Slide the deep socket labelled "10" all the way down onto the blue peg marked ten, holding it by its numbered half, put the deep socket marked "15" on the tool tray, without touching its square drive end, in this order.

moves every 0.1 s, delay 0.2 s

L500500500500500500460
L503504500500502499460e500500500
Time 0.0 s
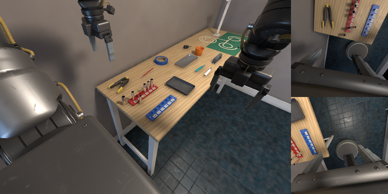C545 R569580327500600500571500430110e573496260 L456566376500600500571500430110e410491334

L506510501501505498460e501499500
L513522502502511496460e498506505
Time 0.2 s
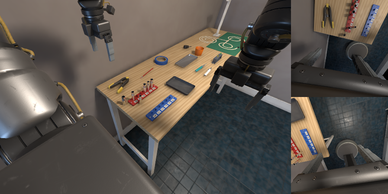C545 R569580327500600500571500430110e572496260 L456566376500600500571500430105e410491334

L521535503502518494461
L526545504502522492500
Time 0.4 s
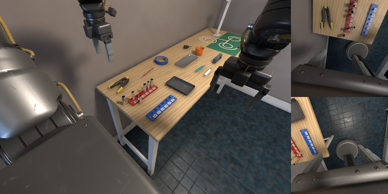C545 R569580327500600500571500430110e572496260 L458568376502600501568499427076e410491334

L528549505503524491500
L530550506503525490500
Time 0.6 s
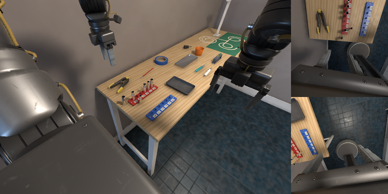C545 R569580327500600500571500430110e572496260 L462576377506600501558498418047e409494337

L530549505503525490500
L530549504503525490500
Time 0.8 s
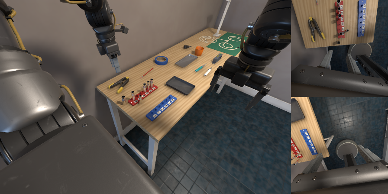C545 R569580327500600500571500430110e573496260 L468586378512599501543496410044e408500341

L530550503504526490500
L529549504504525491500
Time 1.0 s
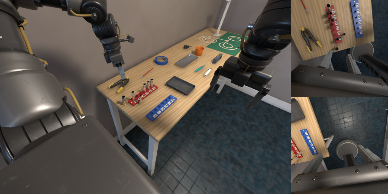C545 R569580327500600500571500430110e573496260 L474596379519598500526495404044e409507347

L528547504504524491500
L523539503503520492500
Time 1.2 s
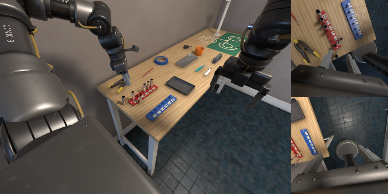C545 R569580327500600500571500430110e572496260 L480606379525597499509496400044e410513352

L517528502502514494500
L510515501501508496500
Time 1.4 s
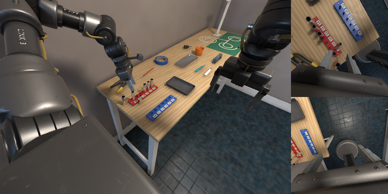C545 R569580327500600500571500430110e572496260 L485615380530595496493498400044e413518356

L504506500
L501500500501501499500
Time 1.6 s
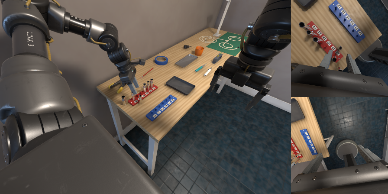C545 R569580327500600500571500430110e572496260 L488620380533594494484499401044e416522359

hold
L500500500
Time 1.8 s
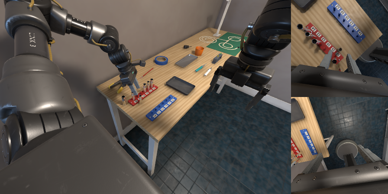C545 R569580327500600500571500430110e572496260 L488621380534594494483500402044e417523360

hold
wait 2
L502504499
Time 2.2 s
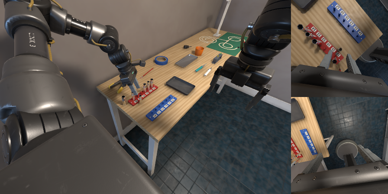C545 R569580327500600500571500430110e572496260 L488621380534594494482500402044e416523360

L503510499
L505516498
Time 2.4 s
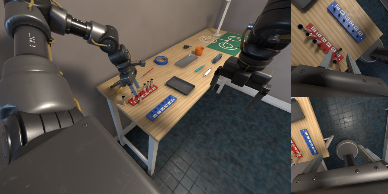C545 R569580327500600500571500430110e573496260 L488621380534594494482500402044e416523360

L507519498
L507518498
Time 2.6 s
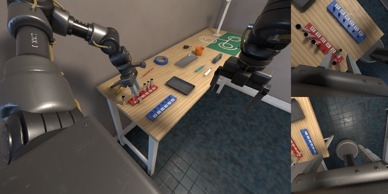C545 R569580327500600500571500430110e572496260 L489624380534594494482500402044e418524362

L507516498
L506513498
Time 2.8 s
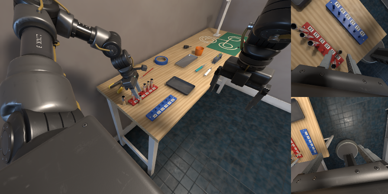C545 R569580327500600500571500430110e572496260 L491627380533594494482500402044e420525362

L505511499500500500460
L502506499500500500460
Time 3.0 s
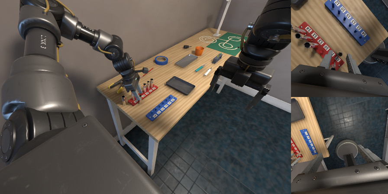C545 R569580327500600500571500430110e572496260 L492631379534594494482500402044e423527364

L501502500500500500460
L500500500500500500461
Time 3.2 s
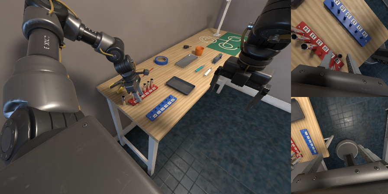C545 R569580327500600500571500430110e572496260 L493633379533594494482500402044e424527365

hold
hold
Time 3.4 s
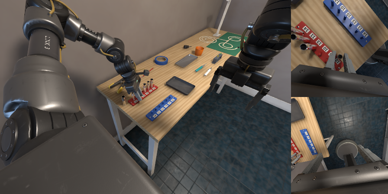C545 R569580327500600500571500430110e572496260 L493633379533594494482500402018e424527365

L500498500
L500491500
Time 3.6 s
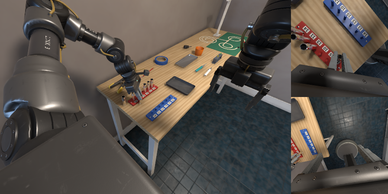C545 R569580327500600500571500430110e572496260 L493633379533594494482500402014e424527365

L502482499500499500500
L509469499500497500500
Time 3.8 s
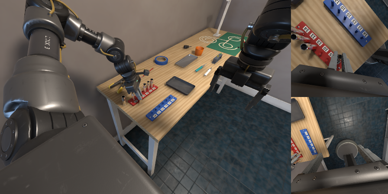C545 R569580327500600500571500430110e572496260 L493632379533594494482500402014e424527365

L519462500500492500500
L535469502500482500500
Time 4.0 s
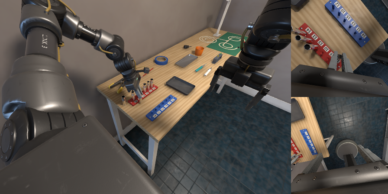C545 R569580327500600500571500430110e573496260 L493628379533594494483500401014e423526364

L547483503500472500500
L556494503500467500500
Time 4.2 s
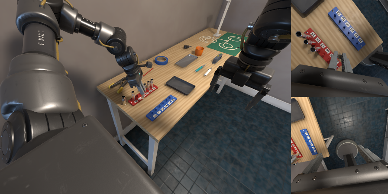C545 R569580327500600500571500430110e573496260 L498620380534594497490500400014e424522363

L559498503500466500500
L557500503500467499500
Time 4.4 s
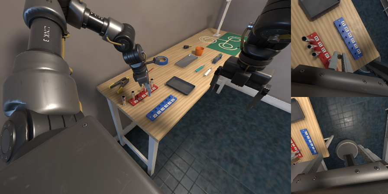C545 R569580327500600500571500430110e573496260 L508618380533594504511500401014e432518364

L551503502500470499500
L534509501500480499500
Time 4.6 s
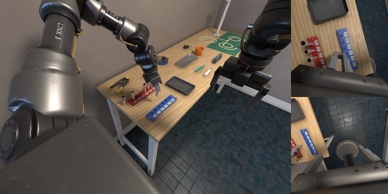C545 R569580327500600500571500430110e572496260 L522618381531594513539500408014e451514365

L516513501500491499500
L504511501
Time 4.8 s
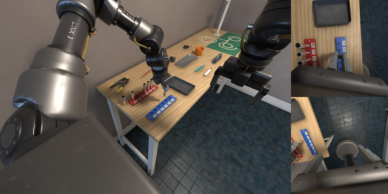C545 R569580327500600500571500430110e572496260 L529619381529594517552500414014e458514366

hold
hold
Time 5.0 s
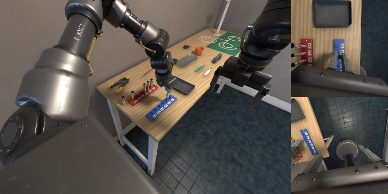C545 R569580327500600500571500430110e572496260 L531622382528594519555500417014e463515366

hold
hold
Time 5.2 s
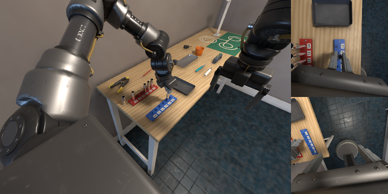C545 R569580327500600500571500430110e573496259 L532622381529594519555500417014e464516366

hold
hold
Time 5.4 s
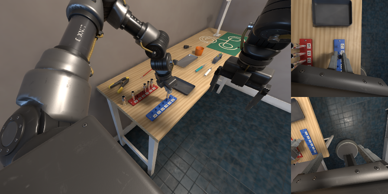C545 R569580327500600500571500430110e572496260 L532622381529594519555500417014e464516366

L499501500
L499502500
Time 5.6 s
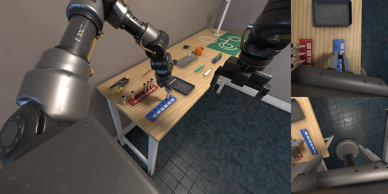C545 R569580327500600500571500430110e572496260 L531622381529594519555500417014e464516366

L499505499
L500507500
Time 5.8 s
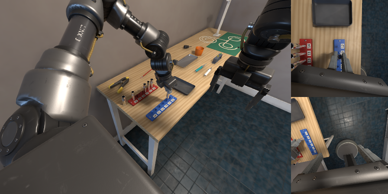C545 R569580327500600500571500430110e573496260 L531623381529594519555500416014e464516366

L500508500
L500508500
